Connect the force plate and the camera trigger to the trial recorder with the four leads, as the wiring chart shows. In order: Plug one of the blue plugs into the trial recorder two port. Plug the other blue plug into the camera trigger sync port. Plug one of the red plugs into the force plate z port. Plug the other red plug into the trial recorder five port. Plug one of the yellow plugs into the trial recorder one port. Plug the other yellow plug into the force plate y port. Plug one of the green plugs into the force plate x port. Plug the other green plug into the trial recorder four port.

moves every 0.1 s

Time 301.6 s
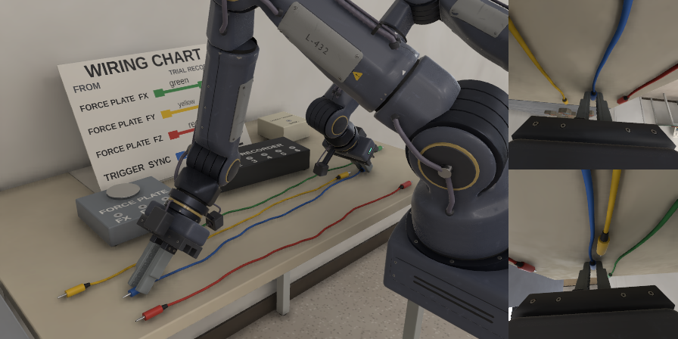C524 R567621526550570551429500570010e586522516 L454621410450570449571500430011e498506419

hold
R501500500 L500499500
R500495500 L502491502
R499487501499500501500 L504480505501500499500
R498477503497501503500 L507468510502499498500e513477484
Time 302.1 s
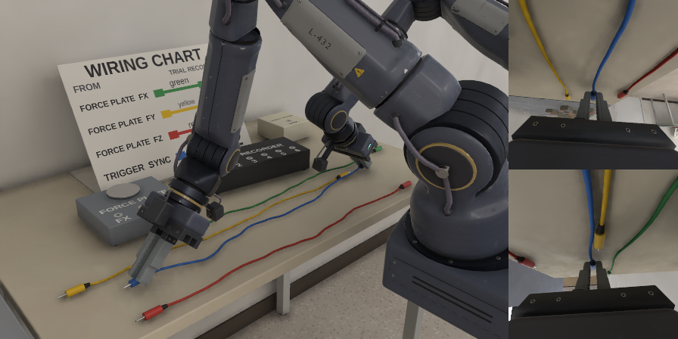C524 R566617526549571550429500570010e588520516 L455616412451572450571500430010e500502417

R497472504495503505500 L510460514504497496500
R495472507493506508500 L511460517507495493500
R493474511491509510500 L511462519510493491500
R493477513490510511500e530489513 L511466521512492490500
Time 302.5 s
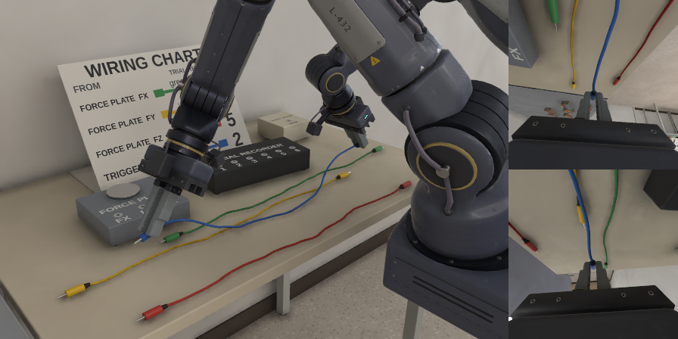C524 R563606530544582537436500577010e598512519 L459599419463581456577500436010e508491407

R493479514491511512500e529492513 L511468522513492490500
R492480515491511513500 L511469523513492490500
R492481515492511512500 L511471523513492491500
R491483515492511512500 L511473526513492491500
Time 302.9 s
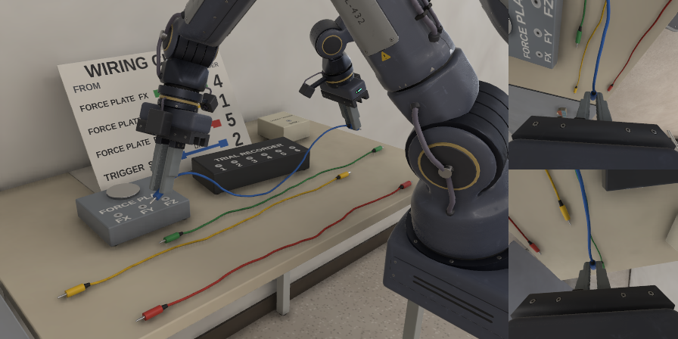C524 R559598536533593519449500586010e609508524 L463586429480593469584500445011e514485398

R490484516493511513500 L511475527513492491500
R490485518494511514500 L512476529513492492500
R489486518494511514500 L512478530514493492500
R489487519495510513500 L512481531514493493500
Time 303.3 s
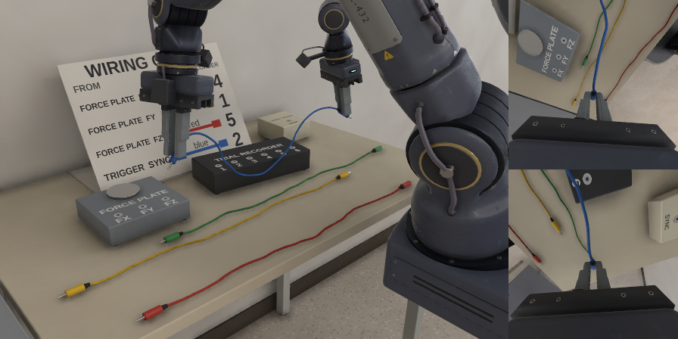C524 R554592544516599506464500593010e617508526 L468577442494599487589500455011e516484395

R488488520495510514500 L512483533514492493500
R488490520496511514500 L513486535515492494500
R487491520496511515500 L513489536515492494500
R486492520497511515500 L513491536515492494500
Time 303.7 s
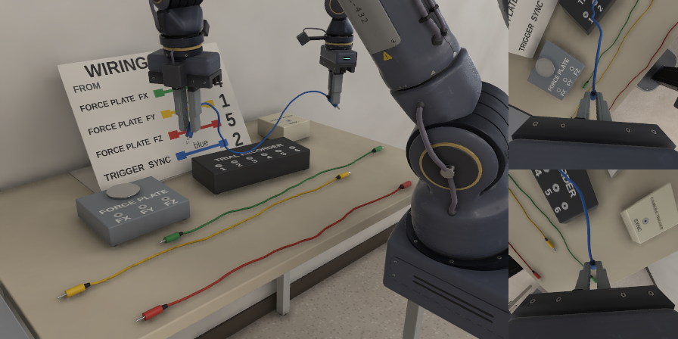C524 R549588553495600499479500598010e623509529 L473571457503600508594500466011e516484395

R486493521497511515500 L513493536515492495500
R486494521498511515500e512510509 L512495537516492496500
R486495521499511515500 L513498537516492496500
R486496521500511515500 L513500536516492496500
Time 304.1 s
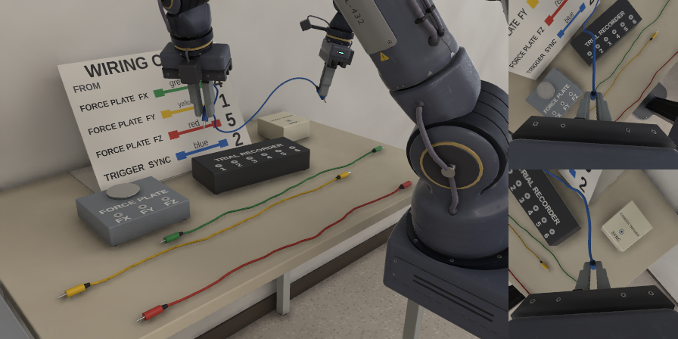C524 R542585562473596498496500600010e628512532 L478570474507595531597500478011e515484395

R486497520500511515500 L512502536516493497500
R485498521500511515500 L512506536516493497500
R485500520501511515500 L512510535516492498500
R485503519502511515500 L511515532516492498500
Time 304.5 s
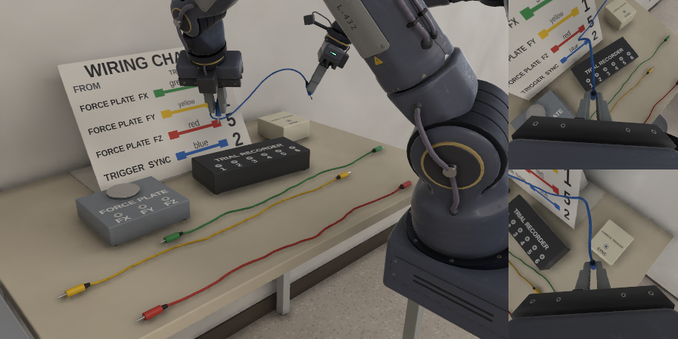C524 R535585571453588505512501599010e631516534 L483573489506585553599500489011e512486396

R485506518503511515500 L511519531516492499500
R484511517503511515500 L509524527515493499500
R484515515503511515500 L509528526513494500500
R486519513504509513500 L507534524509496500500
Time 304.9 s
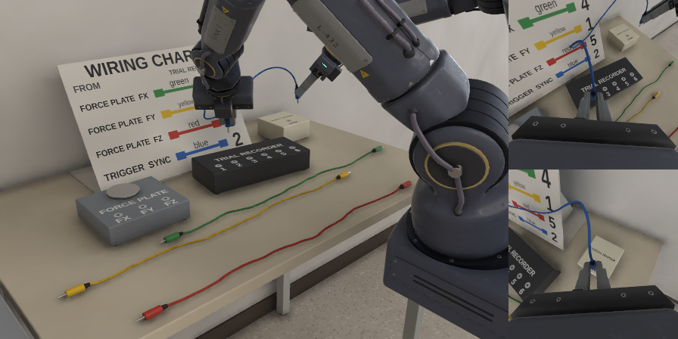C524 R528591579437576517528501596010e633520537 L487584502501572569600499499011e504493399

R487523510504508511500 L508539522505497500500
R490523507502505506500 L506537516
R493520502501502503500 L505531510
R497513501 L503519505501500501500
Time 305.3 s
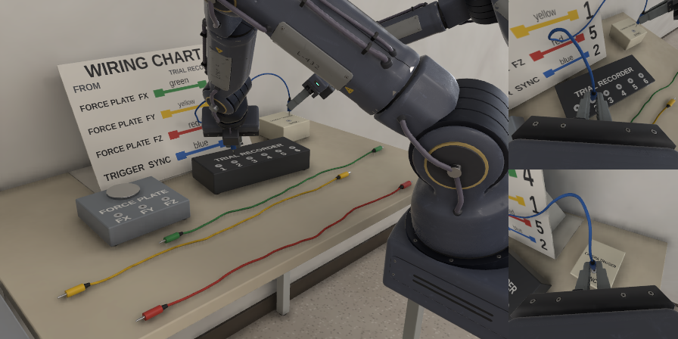C524 R524600581432570523533501594010e629525538 L489599508500570571600499501011e496505407

R500507500 L502510502
L501504500
R501500499
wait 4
R500499499
L500499499
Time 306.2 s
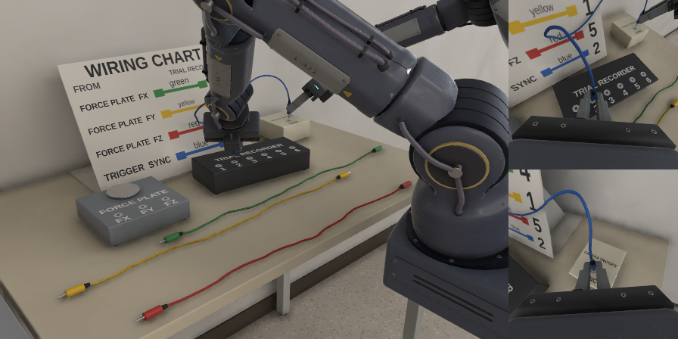C524 R524601581432570523533501594010e629527539 L489601508500570571600500501011e494507408

hold
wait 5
R501500499 L501501500
R501501498501500499500 L502503500
R501502499 L501503500
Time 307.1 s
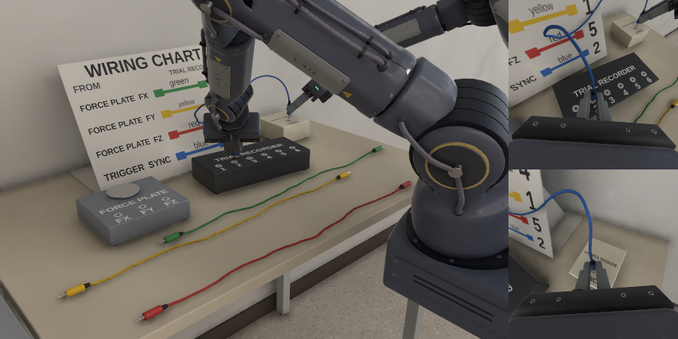C524 R524602581433570524533500594010e628526538 L489602509500570571600500501011e494508409

R500502499 L501503499
R501503499 L500503499
R501503499 L501503500
R500503499 L501503500
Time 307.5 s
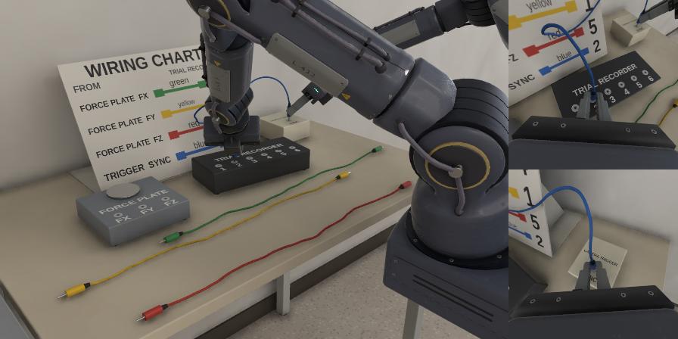C524 R524603581433570524533500594010e628527538 L489603509500570571600500501011e493509409

R500503499 L501503499
L501503499
hold
hold
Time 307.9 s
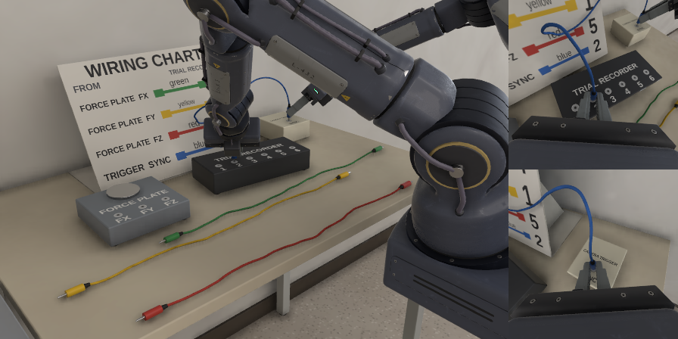C524 R524604581433570524533499594010e628527539 L489604509499570572600500501011e493510409

R500506499 L501505500499500500500
R500509499 L501509500
R500511499 L501511500
R500511499 L501511499
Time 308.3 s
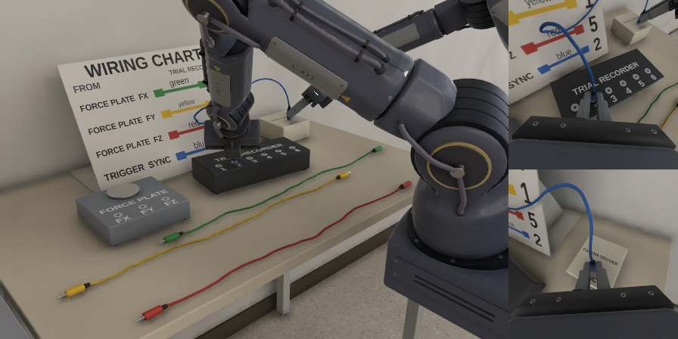C524 R524605581433570524533499594010e627528539 L489605509499570572600501501011e492511410

R500512499 L501512499
R500512499 L501511499
hold
hold
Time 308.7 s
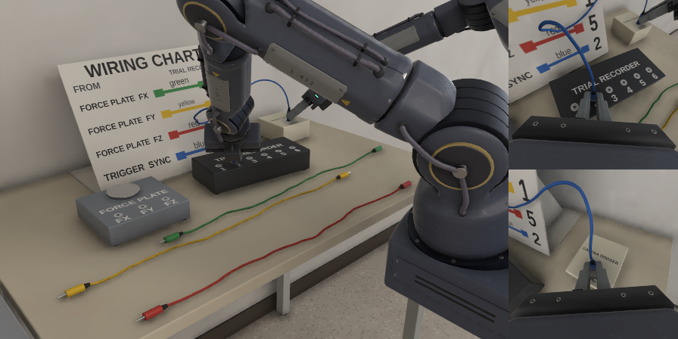C524 R524607581432569525533499594010e627529539 L489606509499569572600501501011e491513409

R501505499 L501505499
R501501499 L501501499
R501499499e501502501 L501500499
R501498498 L501499499
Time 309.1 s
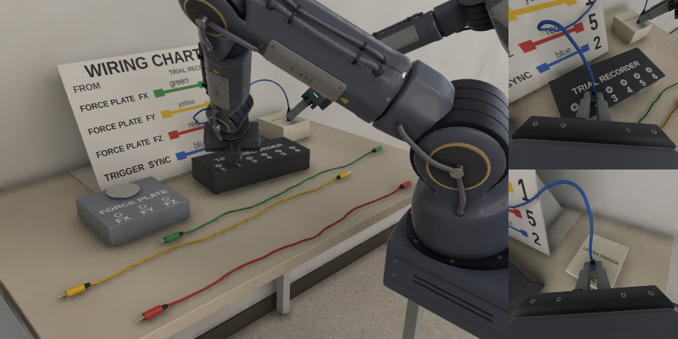C524 R524607581433570524533500594010e627529539 L489606509499570571600500501011e492511410

L501498499
hold
hold
R501498499500500500524 L501498499500500500523
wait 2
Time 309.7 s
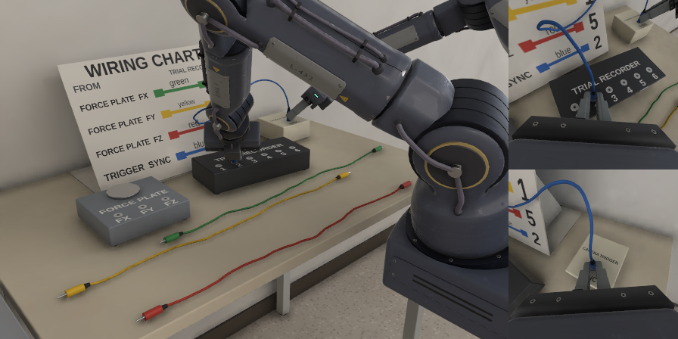C524 R524607581433570524533499594010e627529539 L489606509499570571600500501011e492511410

hold
hold
hold
R500500499
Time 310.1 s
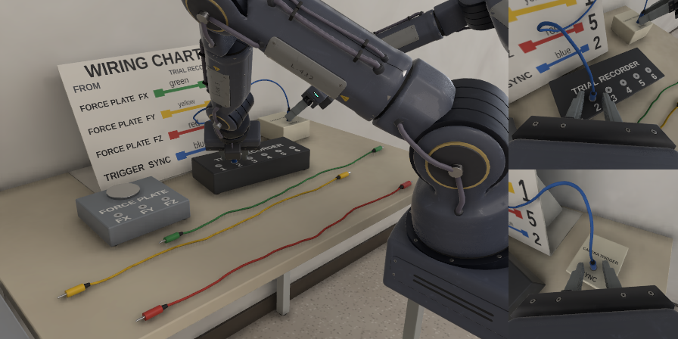C524 R524606581433570524533500594034e628529539 L489606509499570571600500501034e493510410

hold
R503496498 L501495496
R507490495 L500487491
R513482490499500498500 L500476484500502500500
R518478482498500494500 L500467477500504500500
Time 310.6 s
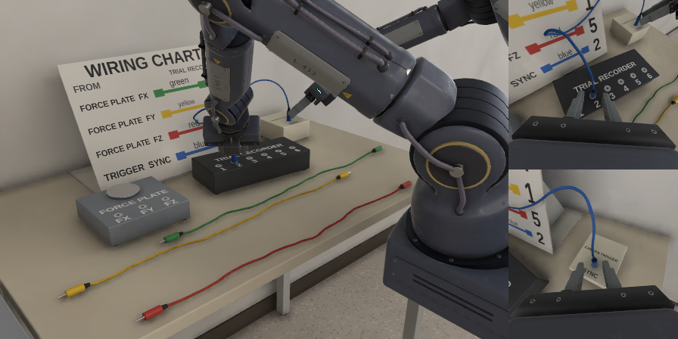C524 R527602579434571524533500594034e630524538 L489601505500570571600500500034e494506405

R521478476497499490500 L499463473498506500500
R521481472495497486500 L498463470495508500500
R519485472494495484500 L498467470491510501500
R517488474495492484500 L499472471487510501500
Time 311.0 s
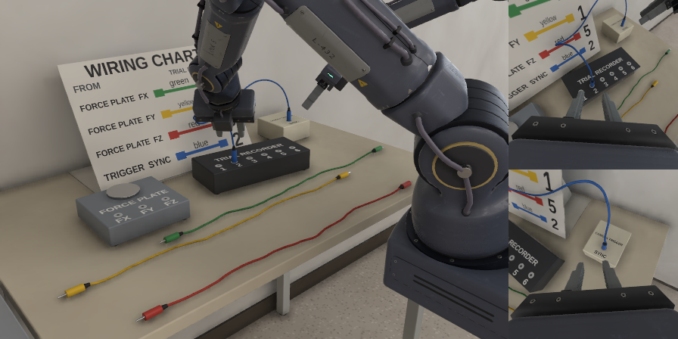C524 R535594569447583517530500595034e632512532 L488586493507575565599500489034e502495394

R516490473496490484500 L498475470484509502500
R516491473496489484500 L498477469483509503500
R516492473497488485500 L497479468483509504500
R515493474498488485500e494496496 L497482468483508504500
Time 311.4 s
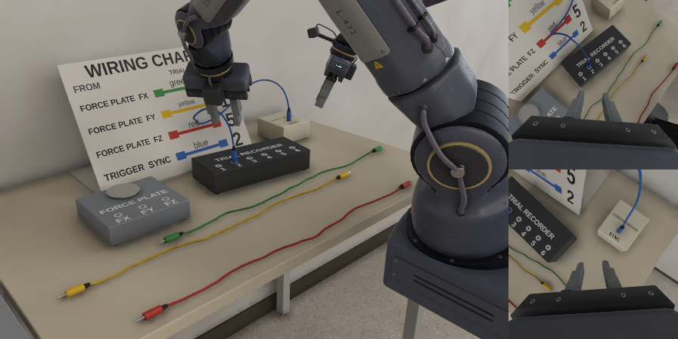C524 R542591558466594506515499599034e631507529 L487576480511589545597500476034e512486392

R515494473498488484500 L496483466483508505500
R515495472499489484500 L495486464483509505500
R515495472500489485500 L494488464484509506500
R515496472500488485500 L495491463484509506500
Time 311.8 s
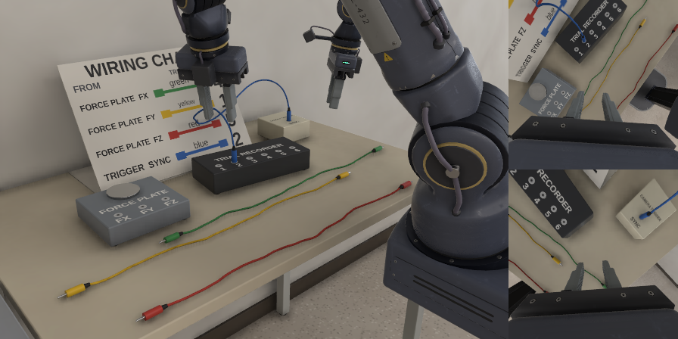C524 R548589546487599500498499600034e627504526 L485570465508597521593500464034e518483391

R515496473501489485500 L494494463484508507500
R515497473501489484500 L493496464484508507500
R515497472502488484500 L493498463484509507500
R514498473503489485500 L492501463485509508500
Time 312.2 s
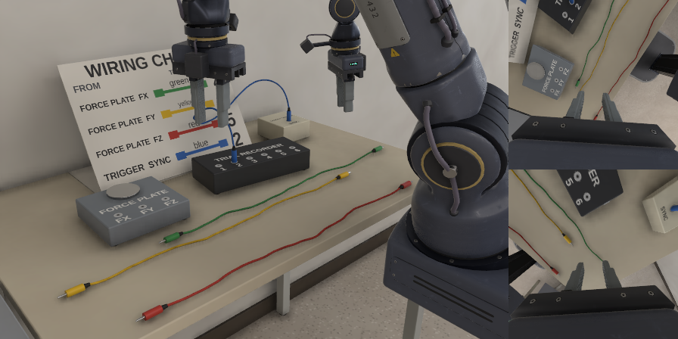C524 R554587535510600502481500598034e621501523 L482568450499600498588500453034e521480389

R515498472504489485500 L492503463486509509500
R515499473504489486500 L493504464486508509500
R515500473504488486500e483499492 L492506464486508509500
R514501474505489486500e481501492 L491509465486508510500
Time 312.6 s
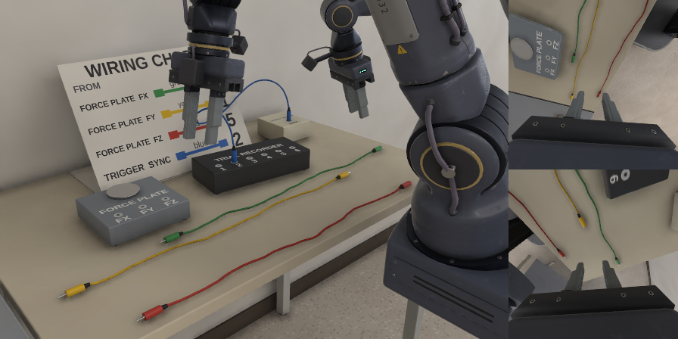C524 R560587523529595511464500593034e614499518 L478570434485597479581500442034e524479387

R514501474506489486500e479500490 L491512466487508510500
R514502473507489486500e477500488 L492515468487509511500
R514504473507489487500 L492518470487509511500
R514506474508489487500 L493522473488508512500
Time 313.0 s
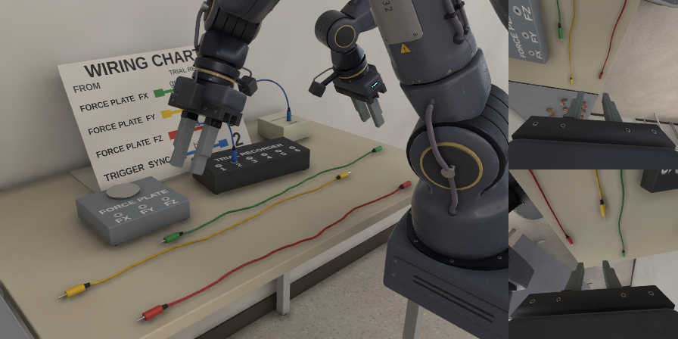C524 R566588512545585527449500586034e605499513 L474577421467587464573500432034e525479387

R514509475508489487500 L494525474488507512500
R514512475509490487500 L496528476488507512500
R513517476509492488500 L497531478489505512500
R513524475508494489500 L499538478490503512500
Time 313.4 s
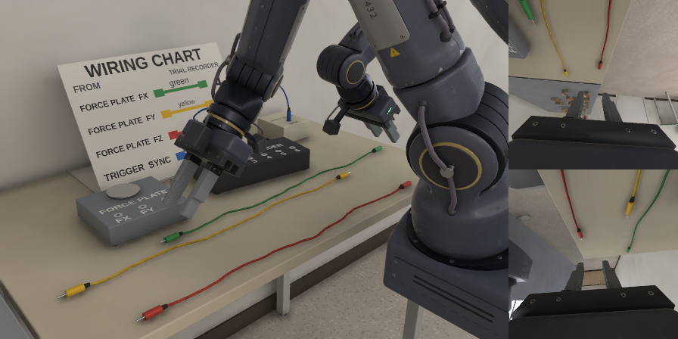C524 R572594501554571544437500578034e592502506 L471589410449572454567499425034e517483395

R512526479506497493500 L500538481493502509500
R509525485503499496500 L501534486496501505500e470528521
R506519491 L502524492
R503512495 L502515496
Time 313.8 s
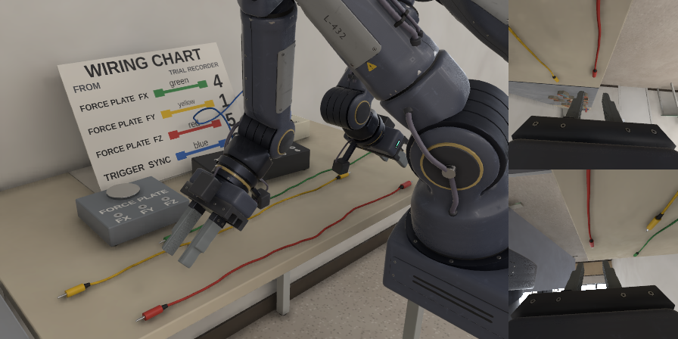C524 R575604495558564550435500576034e581510501 L471604404442564450565500424034e505493404

R502506498e497507503 L502507498
R501502500
hold
hold
hold
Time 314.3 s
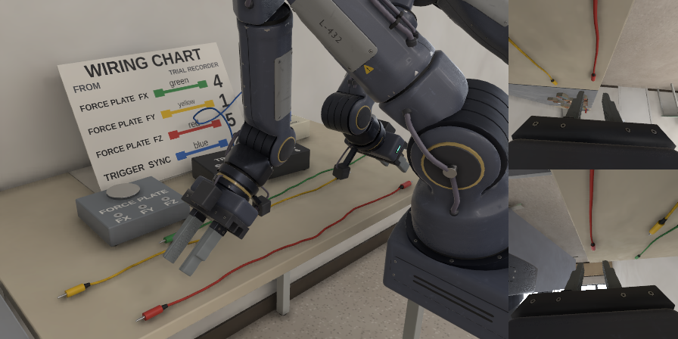C524 R575606494558564550435500576034e581512502 L471606403442565450565500424034e503495405

hold
hold
R502500500
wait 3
R509508507500500500488 L494508494500500500488
R517517514 L487517488
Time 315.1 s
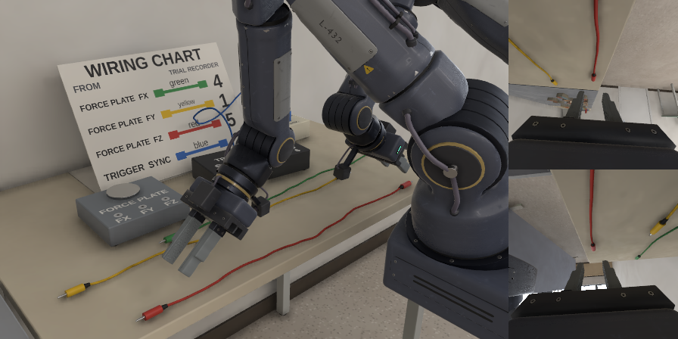C524 R576607495558564550435500576034e581512503 L470607403442565450565500424034e502496405

R520524517501500500500 L483524485
R519526516 L483525485500500501500
R515523512 L488522488
R509517507 L494516494
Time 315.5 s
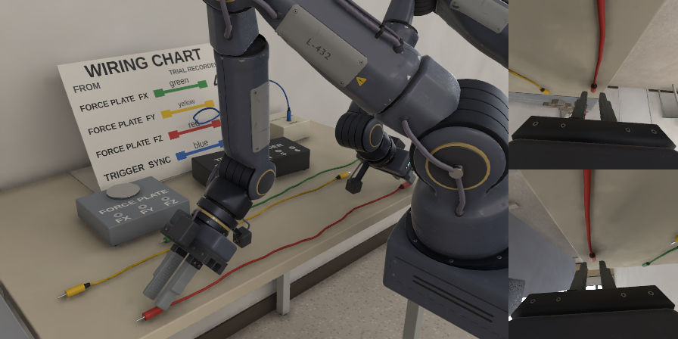C524 R584618502559564550435500576022e581517507 L463618397442564450566500425022e496505405

R505511503 L498510497
R502506501 L500505499
hold
hold
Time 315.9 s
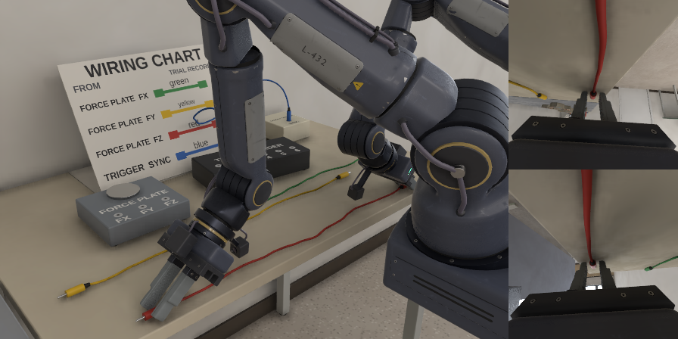C524 R585621503559564550435500576022e580520508 L462621396442564450565500424021e494507406

R501501500500499501478 L502500500500500500478
hold
hold
hold
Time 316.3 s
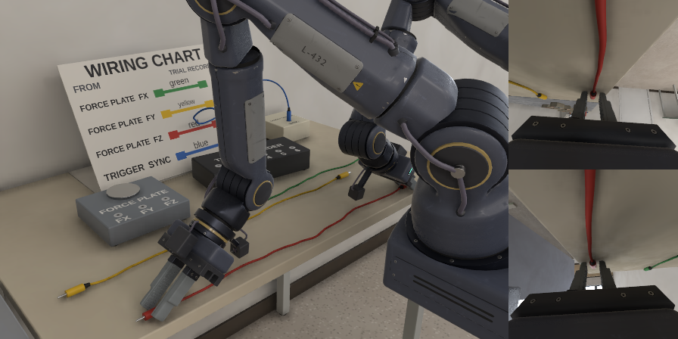C524 R585621503558564551434500575022e580519507 L462621396442564450565500424021e494507406

hold
R500501501
R500499501500500501500 L500499501
R498491501 L501493503
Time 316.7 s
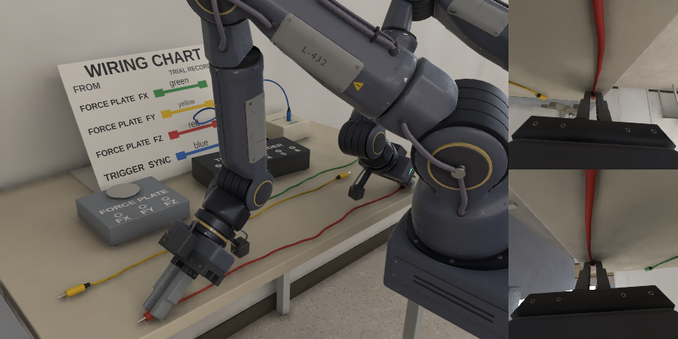C524 R585621503558564550435500576010e580519508 L462621396442564449566500425010e494507406

R497480501499500501500e512486503 L501485506501500499500
R495467500497500504500e523473506 L503476510504500496500
R492459502494500508500 L503470514506500493500
R489458503491502511500 L503471517509498490500
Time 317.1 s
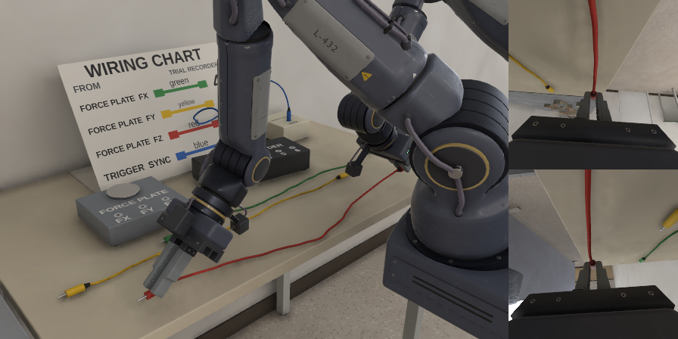C524 R582608503554570547434499576010e589509509 L463612400446569453566500424010e501497402

R488461504489504513500 L502476520511497487500
R487464504489505513500 L501480521512495487500
R486466504490507513500 L501481522512493488500
R484468504490508513500 L501483523513493488500
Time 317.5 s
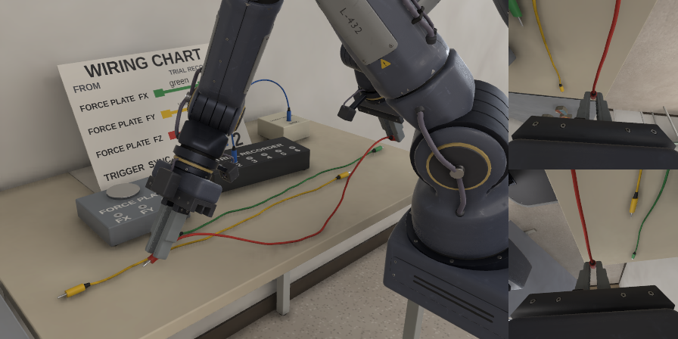C524 R576592505542585531441500580010e609495512 L463603409463585463571500430010e509488394

R482470505491508514500 L501485523513493488500
R478471506491509515500 L500486524513492489500
R477474506491509514500e522496504 L500487525513491490500
R473476507492509514500e517499505 L499488526513492489500
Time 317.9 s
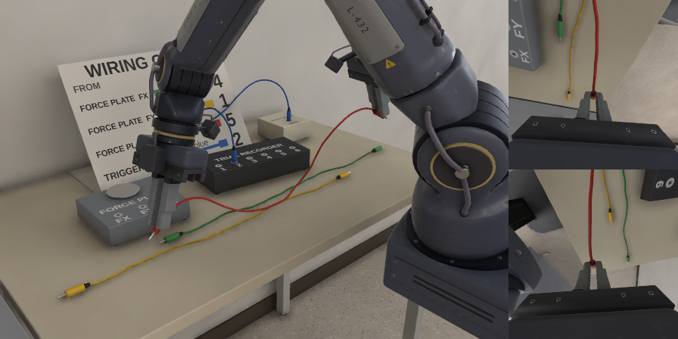C524 R566580507526596514451500587010e621491512 L463597419481596477579500438010e511487389

R472479508493508515500 L499489525513492490500
R470482509493508516500 L498489526514492490500
R469485510493508515500 L498490526515492491500
R468488511494508515500 L498491526515492492500
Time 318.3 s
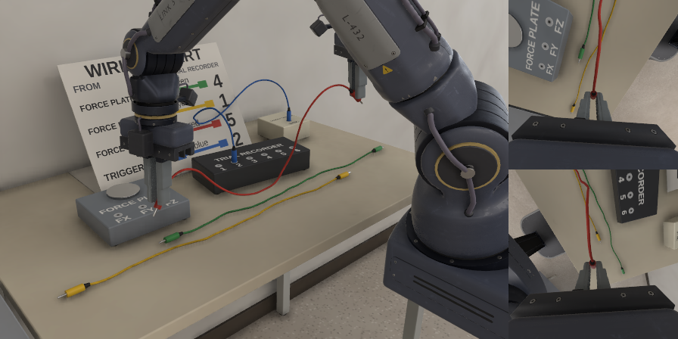C524 R553572511505600502462500593010e625491514 L461593431498600496585500448010e509490387

R467491511494509516500 L497492527515492492500
R466495511495509517500 L497493528515492492500
R466499512496509517500 L497494527515492493500
R467505511496508517500 L498495528515492493500
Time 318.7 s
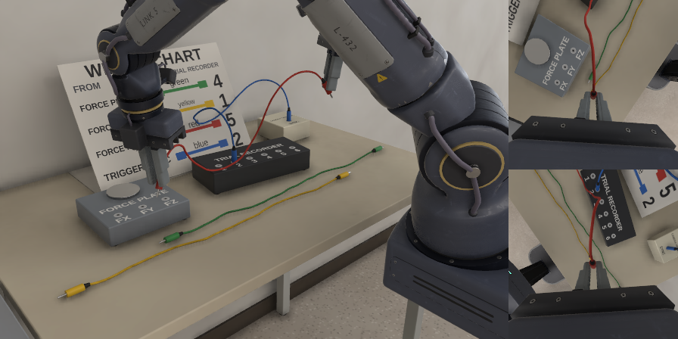C524 R538570516482598495475500597010e625494517 L460590443508598518591500459010e505493385

R468509511496508517500 L497497528516492494500
R470515511497509517500 L497500528516491494500
R473519510498509517500e498515513 L497502527516491495500
R476524508498508517500 L497506526516492496500
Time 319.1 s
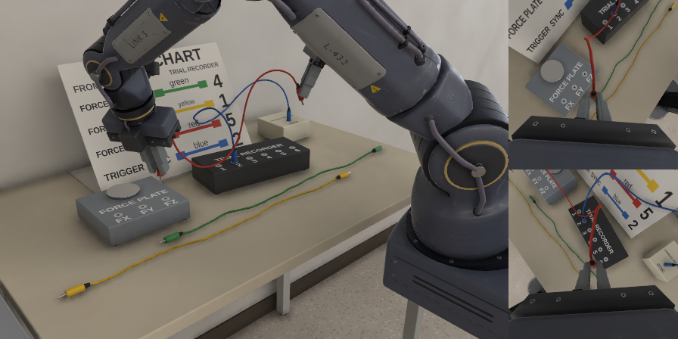C524 R525576521458590495488500599010e624499522 L458590455513590541596499470010e500498383

R479528507498508517500 L498510525516492496500
R483535506499507516500 L498516524515492497500
R486540504500506514500 L499521523514493497500
R491538502500503509500 L500523517509495499500
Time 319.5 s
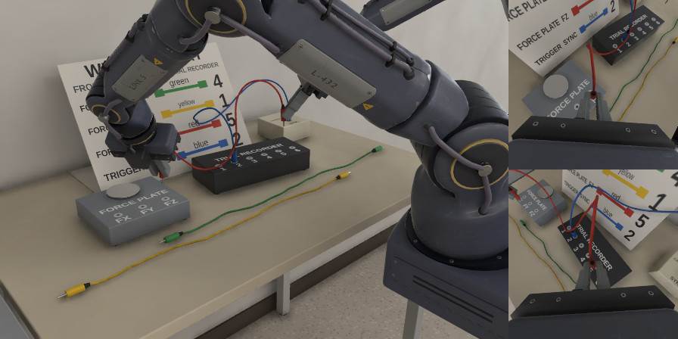C524 R516590524438579498498500600010e620505525 L457597465512578561598499481010e494508380

R495532500500501505500 L500521511504497500500
R499520499 L501513506
R501511499 L501507502
R501505500
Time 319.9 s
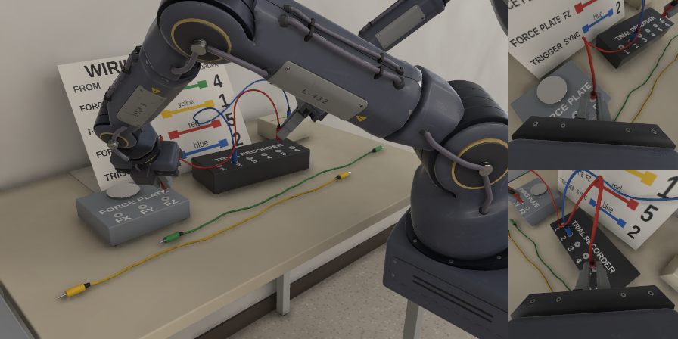C524 R514600524435576499499500600010e615508526 L456604469511576564599500484010e490513381

L501500500
hold
hold
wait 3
R502503500 L501501500
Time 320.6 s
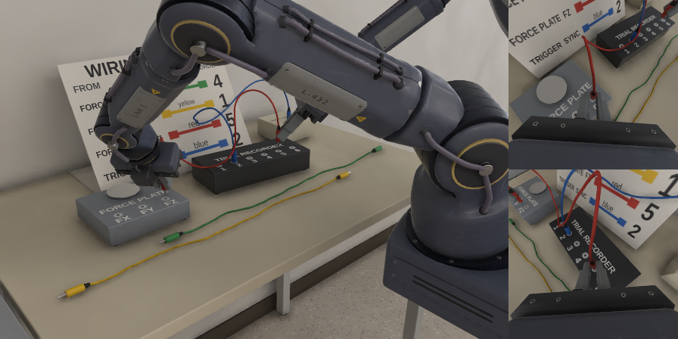C524 R514601525435576499499500600010e615508526 L456604469511576564599500484010e490513381

R502507500 L501502500
R501506500 L501503500
R501503500 L501502500
R501502500 L502503500
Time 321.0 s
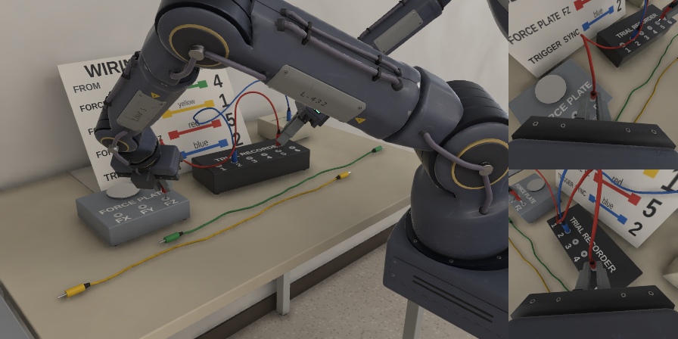C524 R515604525435576499499500600010e614509526 L456605469511576564599500484010e490514381

R501503500 L502503500
R501504500 L501503500
R501504500 L501503500
L502503500
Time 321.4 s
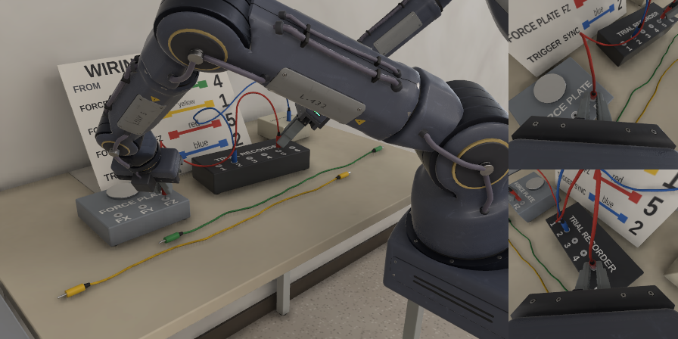C524 R515605525435576499499500600010e613510526 L456607469510576564599500484010e489515381

R501502500500500499500
hold
hold
R501505500 L502505500
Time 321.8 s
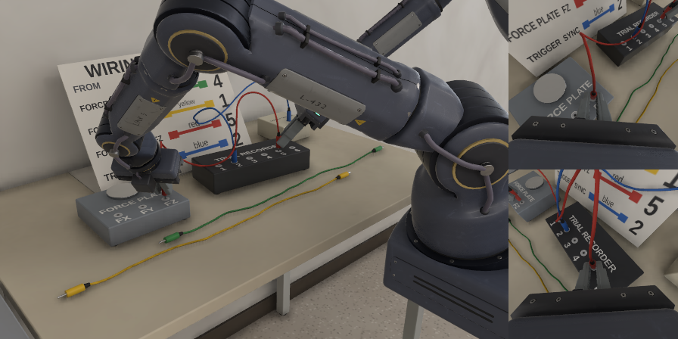C524 R514605525435576499499500600010e613510526 L456607469510576564599500484010e489516381

R501509499 L502509500
R501511499 L502510500
R501512500 L502511500
R501512500 L502512500
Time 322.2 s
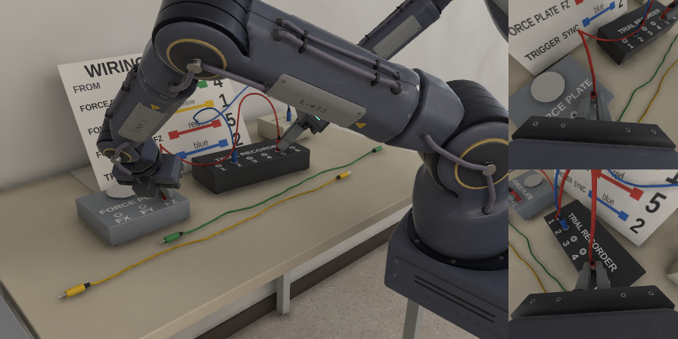C524 R514607525434575499499500600011e611511526 L456609469510575565599500484011e488518381

R501510500 L502510500
hold
hold
R501505499 L502504500
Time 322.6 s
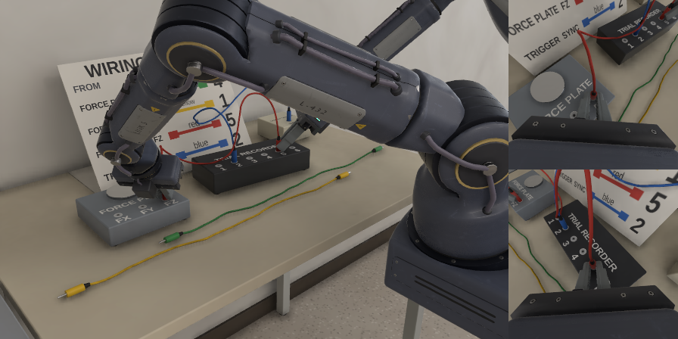C524 R514607525434575499499500600010e611511526 L456609469510575565599501484010e488518381

R501501499 L502501500
R501499499 L502499500
L502498500
R502498499
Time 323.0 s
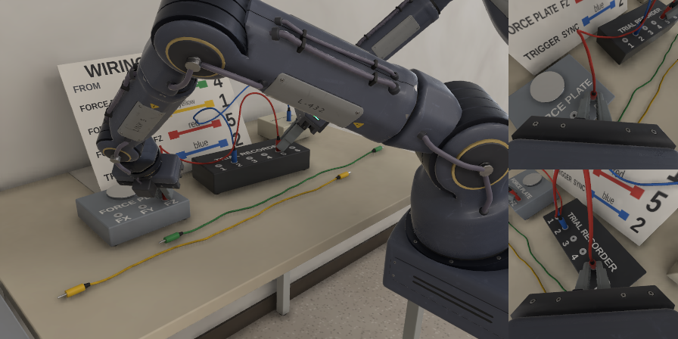C524 R514607525435576499499500600010e612511526 L456609469511576564599500484010e488517381

hold
hold
hold
R501498499500500500524 L501498499500500500524
hold
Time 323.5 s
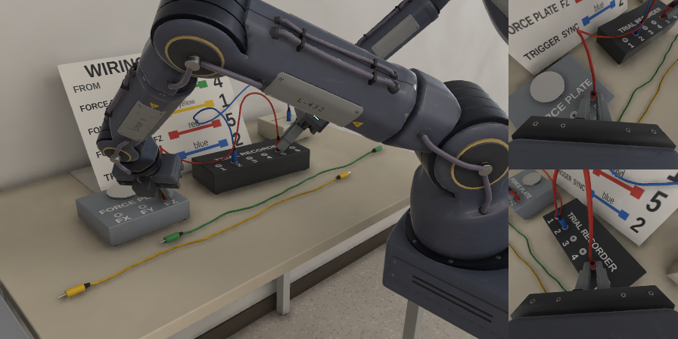C524 R514607525435576499499500600013e611510526 L456609469510576564599500484010e488517381

hold
hold
L501499500
hold
R502499500 L501498499
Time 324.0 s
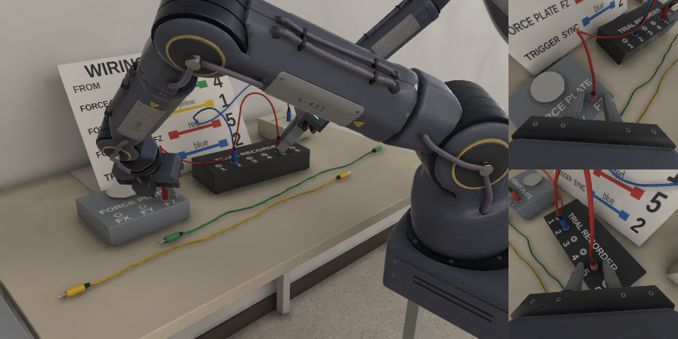C524 R514607525435576499499500600034e611510526 L456609469511576564599500484034e489517381

R505495500 L500491495
R508491499500500498500 L499482490499501500500
R510489498500500492500 L497475484494503501500
R512488498500500486500 L496474481489505502500
